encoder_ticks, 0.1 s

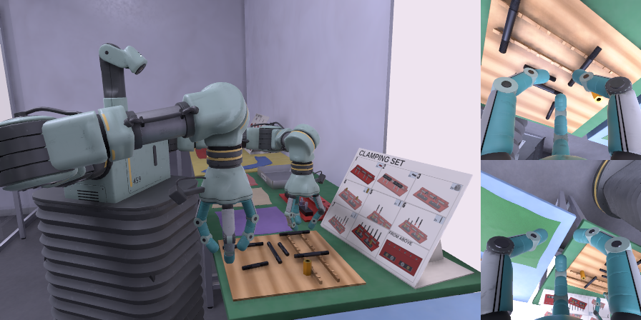R joints 110 53 -97 101 -117 119 73, 481 -302 210, 0 0 -100, -43 90 0, 40, tips 0 -29 147, 24 14 147, -24 14 147. L joints 86 26 -81 90 -135 120 23, 534 115 98, 0 0 -100, 100 1 0, 36, tips 0 26 147, 22 -13 146, -23 -13 147. Torso joints 302. Base. Camera 707 -835 486, -34 92 -20, 94 34 -3
3302,2646,949,3197,718,3406,2876,40,0,-29,147,24,14,147,-24,14,147,3022,2343,1126,3074,516,3409,2313,36,0,26,147,22,-13,146,-23,-13,147,302,0,0,2048

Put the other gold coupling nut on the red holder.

3301,2647,949,3198,719,3406,2876,40,0,-29,147,24,14,147,-24,14,147,3031,2242,1116,2977,518,3392,2299,36,0,26,147,23,-13,146,-22,-13,147,302,0,0,2048
